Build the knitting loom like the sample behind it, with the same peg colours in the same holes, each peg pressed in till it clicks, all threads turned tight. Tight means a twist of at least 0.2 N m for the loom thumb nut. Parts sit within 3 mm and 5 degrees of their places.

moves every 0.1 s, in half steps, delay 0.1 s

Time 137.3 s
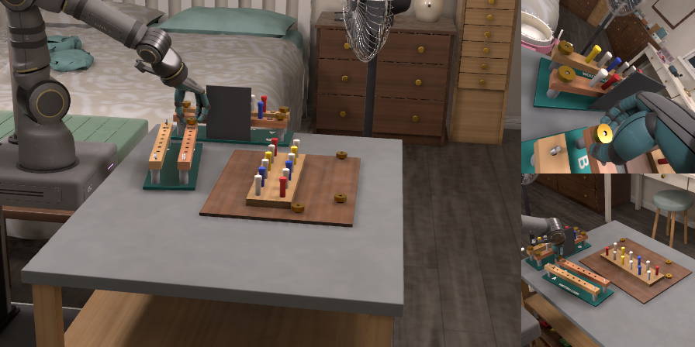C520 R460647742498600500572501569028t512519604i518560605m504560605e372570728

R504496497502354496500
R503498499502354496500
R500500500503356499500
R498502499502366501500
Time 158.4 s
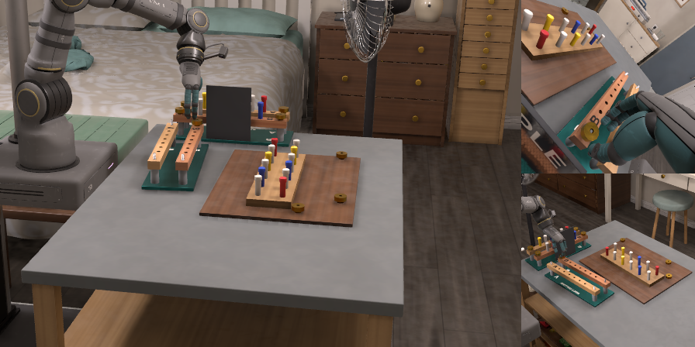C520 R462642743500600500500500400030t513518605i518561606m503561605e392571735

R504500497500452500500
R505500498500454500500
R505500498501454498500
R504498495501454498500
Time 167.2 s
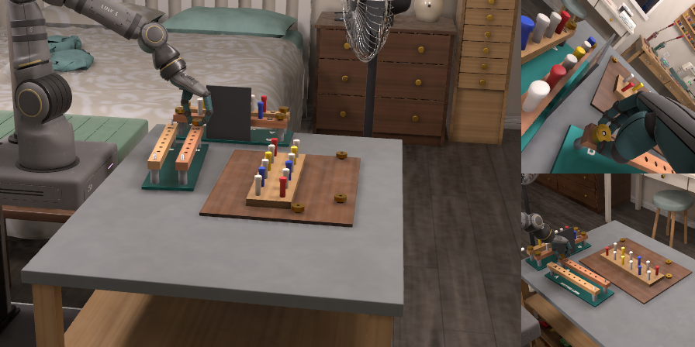C520 R464647742500600500592500462015t506527603i521554605m503554605e366570745

R502500496500518500500
R500500496500516500500
R501500494502518501500
R499500493500526500500
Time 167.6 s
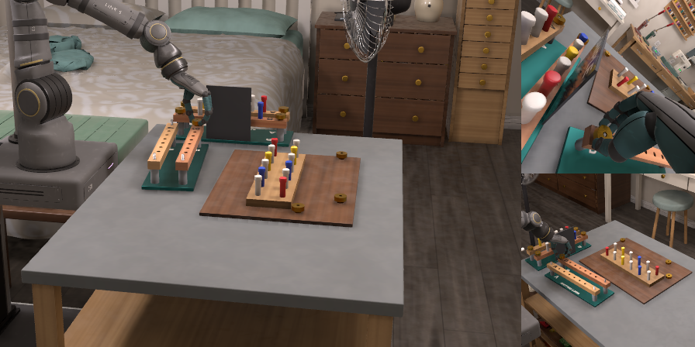C520 R464647742501600500588500452016t513526604i518554605m502555605e367570746

R499500497500498500500
hold
hold
Rt507529486i499482493m501489495
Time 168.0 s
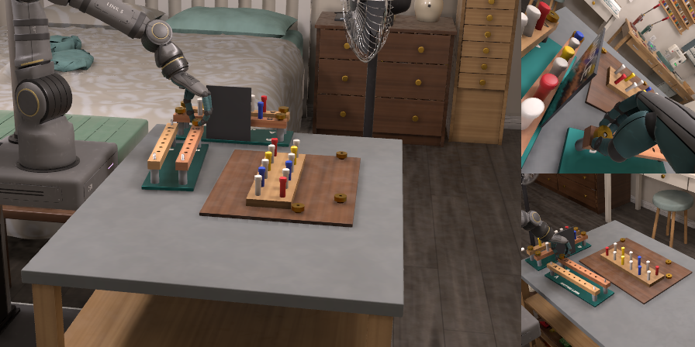C520 R464647743501600500586499449016t514526604i517554605m502556605e368570747

hold
R501500498500500500500
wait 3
Rt504523491i500486495m502491497
Rt501508498i500495499m501497499
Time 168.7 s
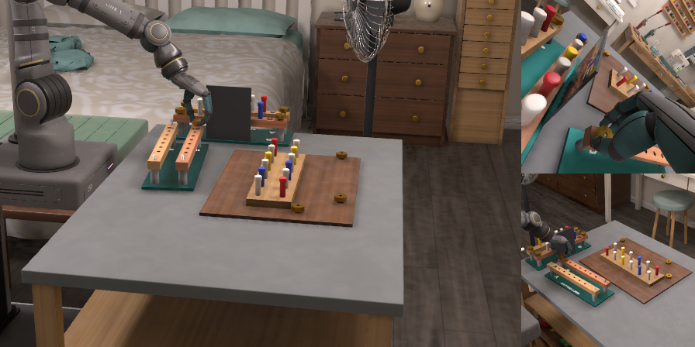C520 R464647743501600500587499452016t515526604i517554605m501556605e368570746

R499498497t500499500i500501500m500501500
Rt500499500i499502500
Rt501498500i499502500m500502500
Rt501498500i499502500m500502500
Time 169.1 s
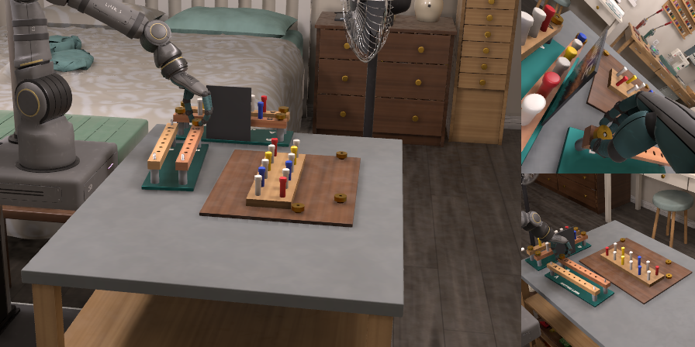C520 R464647742501600500587499451021t514524604i518557605m501558605e367570746

Rt500493500i499505500m500506500
Rt499492500i499508500m501506500
Ri500508500m502504500
Rt499497500i500503500m502500500
Rt499499500i501499500m501499500
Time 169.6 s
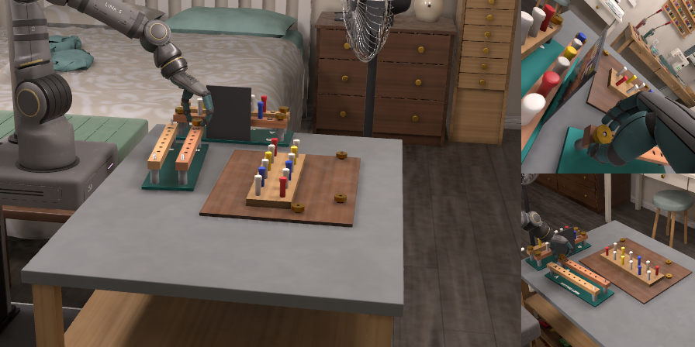C520 R464647742501600500587499451034t514517604i517564605m502563605e367570747

R501498498
R501496498
R501486498
R501476498502500501500
R501478498
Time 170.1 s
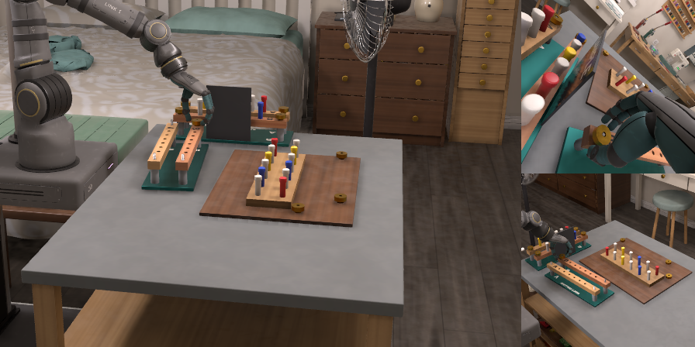C520 R464646742501600500587499451034t513516604i518563605m503563605e367570747

hold
hold
hold
hold
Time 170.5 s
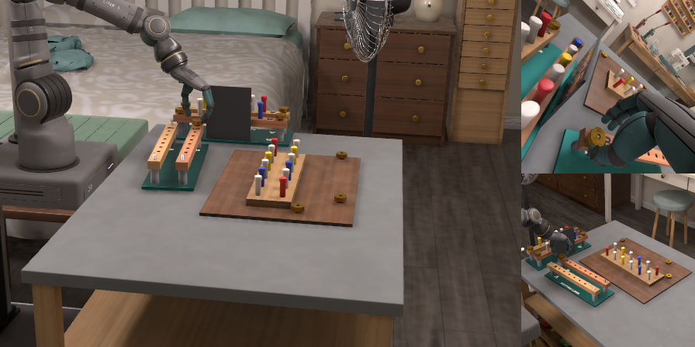C520 R464643742501600501587500451034t513516604i518563605m503563605e366570746

hold
R521492494498498499500
R545486491
R579486485499494497500
R607490481497492496500
R628496476498490495500
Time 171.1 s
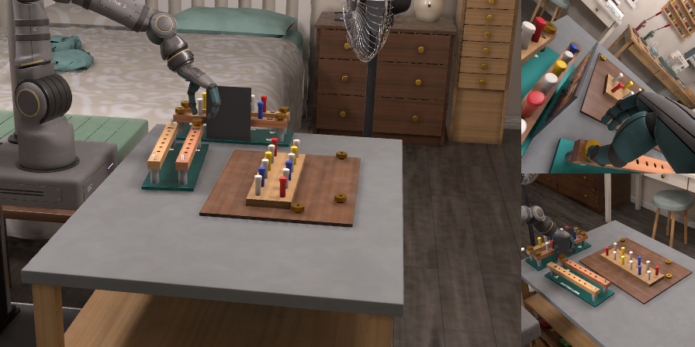C520 R470642741501600500588499452034t513516604i518563605m503563605e371569744

R639498475496488494500
R642500474497488492500
R644500475497488492500
R644502475497488492500
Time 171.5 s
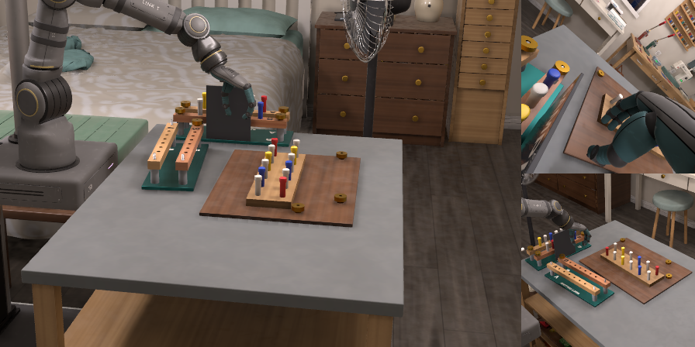C520 R491641737503600499591497458034t513516604i518563605m503563605e391571734

R645500473497488492500
R643500472497488492500
R644500475497488492500
R644502475497488492500
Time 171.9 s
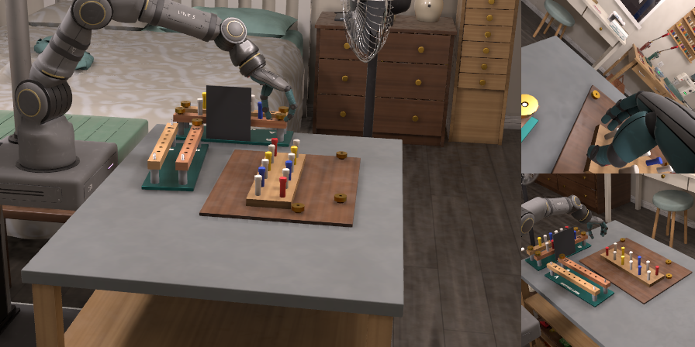C520 R515641733507600498593493464034t513516604i518563605m503563605e411580726

R641504476497488492500
R625514477497488492500
R605526480497490492500
R574546485496492494500
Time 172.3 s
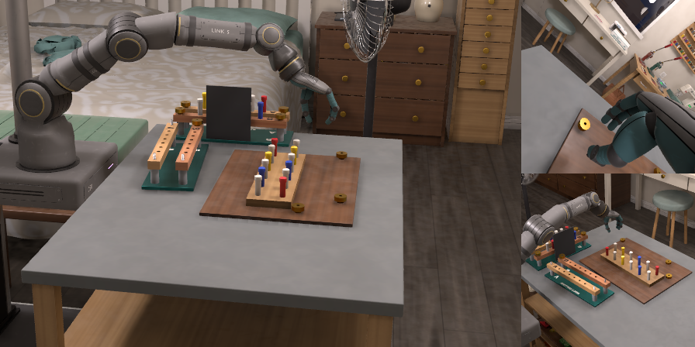C520 R538642729510599497595489470034t513516604i518563605m503563605e429598726

R549558491498492495500
R529560494498494495500
R517552497
R510536498499496497500
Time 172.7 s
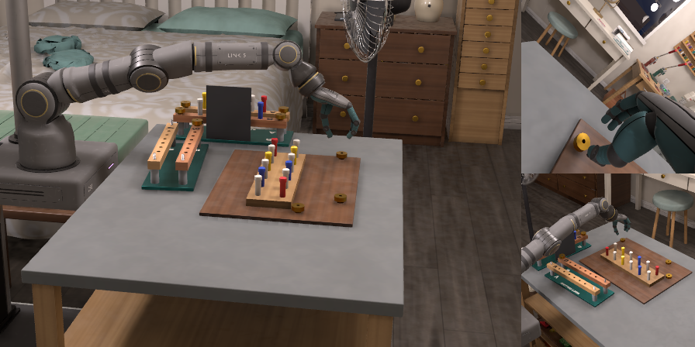C520 R548650727513599496596487475034t513516604i518563605m503563605e438615730

R504524500
R501512498
hold
hold
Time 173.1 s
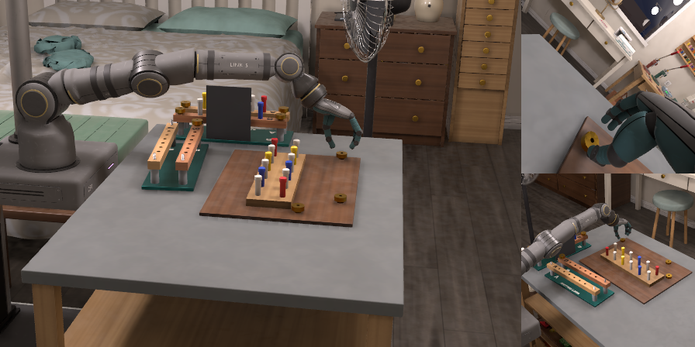C520 R549655727514599496596486476034t513516604i518563605m503563605e438617730

hold
R500498500
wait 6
R498496499
hold
